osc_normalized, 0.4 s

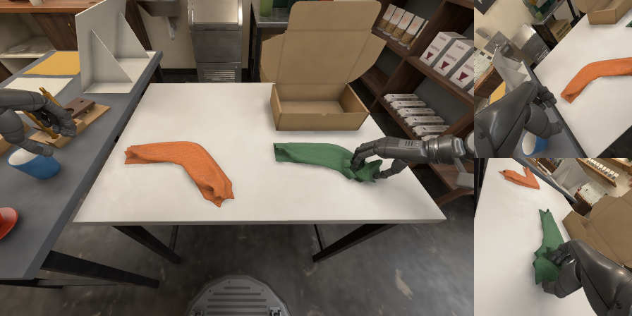R 449 -381 -9, 9 12 -99, 61 78 15, 45, tips 15 17 124, 21 77 126, 4 77 125, -12 78 122, -28 79 109. L 397 361 163, 0 0 -100, -98 21 0, 39, tips 15 -20 124, 21 -74 125, 4 -73 126, -13 -74 122, -27 -76 109. Base. Head 0 43. Camera 145 0 424, 62 0 -78, 0 -100 0

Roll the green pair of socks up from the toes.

[0.015, 0.019, -0.007, 0.068, -0.053, 0.010, 0.37, 0.001, 0.024, 0.000, 0.000, -0.036, 0.000, 0.000, -0.036, 0.000, 0.000, -0.035, 0.000, 0.000, -0.037, 0.000, 0.000, 0.000, 0.000, 0.000, 0.000, 0.000, 0.20, 0.000, 0.000, 0.000, 0.000, 0.000, 0.000, 0.000, 0.000, 0.000, 0.000, 0.000, 0.000, 0.000, 0.000, 0.000, 0.000, 0.000, 0.000, 0.000, 0.000]
